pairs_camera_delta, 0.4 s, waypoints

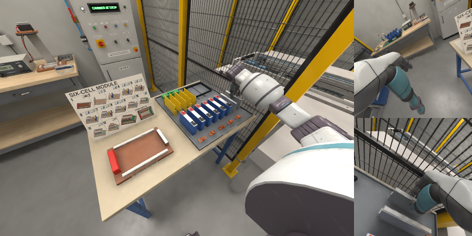R 425 -171 890, 3 68 73, 83 -42 36, 8, tips 22 45 153, 30 74 154, 5 74 154. L -626 205 201, 0 69 72, 74 48 -46, 119, tips 21 13 152, 30 -130 154, 6 -130 154. Base. Head -28 46. Camera 616, 0 -70 -72

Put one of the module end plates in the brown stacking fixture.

R: position x=-9 y=-49 z=-60 rotation rx=-0.4 ry=-1.5 rz=-1.5 grip=-8 thumb thumb_x=+2 thumb_y=+21 thumb_z=-8 index index_x=-1 index_y=-14 index_z=-5 middle middle_x=+0 middle_y=-8 middle_z=-3 | L: position x=+0 y=+0 z=+0 thumb thumb_x=+0 thumb_y=+0 thumb_z=+0 | base forward=+0 left=+0 turn_left=+0.0
